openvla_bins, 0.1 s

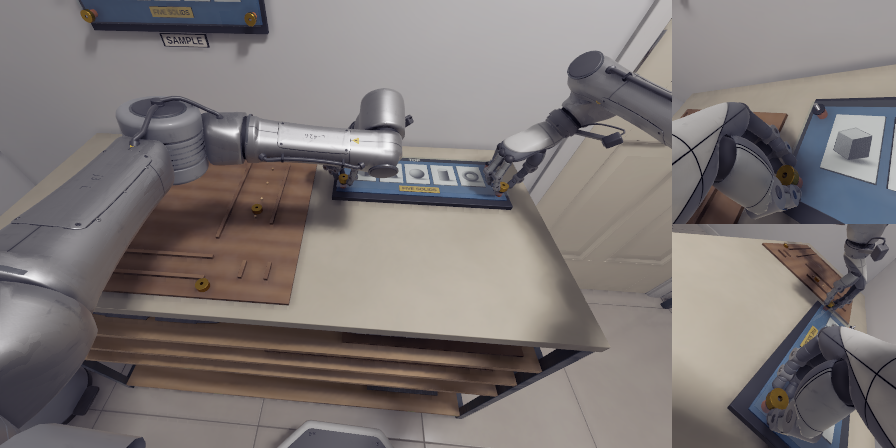R 405 -97 700, 0 65 76, -100 6 -5, 21, tips 16 33 135, 25 70 136, 7 69 135, -11 44 71. L 22 -118 722, 1 66 75, 68 54 -49, 21, tips 16 -32 135, 26 -68 136, 7 -70 136, -11 -43 71. Base. Camera 509, 0 -66 -75

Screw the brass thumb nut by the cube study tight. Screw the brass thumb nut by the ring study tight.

128 128 128 128 130 130 43 128 130 127 128 128 128 128 128 128 128 128 128 128 128 128 128 130 130 11 128 126 127 128 129 127 128 128 127 128 128 128 128 128 128
